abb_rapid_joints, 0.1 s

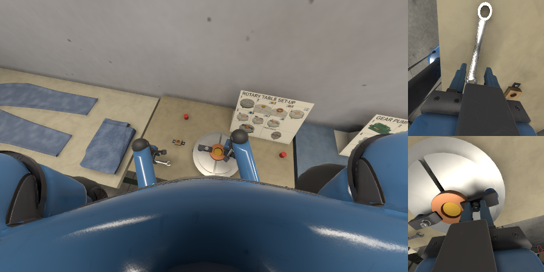R joints -10 -15 121 0 -106 36, 334 -172 118, 0 -1 -100, -44 -90 0, 21. L joints 16 -14 109 0 -95 60, 338 288 56, 0 0 -100, 97 -24 0, 43. Torso joints 836. Base. Camera 91 -3 890, 42 -2 -91, -5 -100 0
T_ROB_R: MoveAbsJ [-10.2,-15.1,121.0,-0.4,-105.8,36.4], vmax, fine, tool0;
T_ROB_R: g_MoveTo 20.8;
T_ROB_L: MoveAbsJ [15.8,-13.9,108.8,0.1,-95.1,60.1], vmax, fine, tool0;
T_ROB_L: g_MoveTo 43.4;
Set_torso [836.0];
Set_base [0.0,0.0,0.0];

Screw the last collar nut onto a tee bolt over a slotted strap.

T_ROB_R: MoveAbsJ [-10.0,-15.0,120.9,-0.2,-105.9,62.2], vmax, fine, tool0;
T_ROB_R: g_MoveTo 0.0;
